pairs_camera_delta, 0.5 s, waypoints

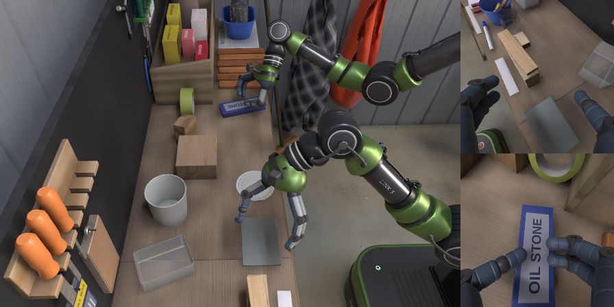R 40 -176 1181, -62 62 48, -40 -78 48, 22, tips 0 -21 130, 12 19 131, -12 19 131. L 71 150 714, -31 94 13, -83 -34 44, 100, tips 0 59 145, 12 -58 147, -12 -58 147. Camera 779, -1 -69 -73

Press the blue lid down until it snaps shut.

R: position x=+43 y=+1 z=+22 rotation rx=+0.0 ry=+2.9 rz=+3.1 grip=+1 thumb thumb_x=+0 thumb_y=+0 thumb_z=+0 index index_x=+0 index_y=+0 index_z=+0 middle middle_x=+0 middle_y=+0 middle_z=+0 | L: position x=+0 y=+0 z=+0 rotation rx=+0.1 ry=+0.8 rz=+0.2 grip=+1 thumb thumb_x=+0 thumb_y=+1 thumb_z=-1 index index_x=+0 index_y=+0 index_z=+0 middle middle_x=+0 middle_y=+0 middle_z=+0
